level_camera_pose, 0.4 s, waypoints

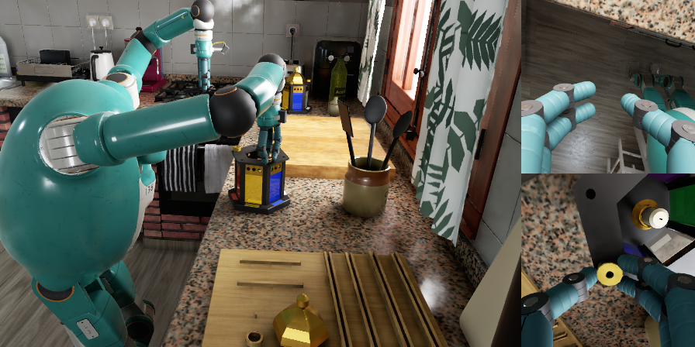R 31 412 1071, 0 100 0, 40 0 92, 17, tips 0 -18 146, 12 17 147, -12 15 148. L -181 299 1441, 0 100 0, 13 0 -99, 24, tips 0 21 146, 12 -20 146, -12 -20 147. Base. Camera 580, 1 40 92, 100 -3 0
R508603518500600500540500592017t500500500i500500500m500500500 L455575610500600500513500401024t500500500i500500500m500500500 B500500500

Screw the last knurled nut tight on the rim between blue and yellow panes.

R508603518500600500544500590001t500513493i500492495m500492495 Lm500501500
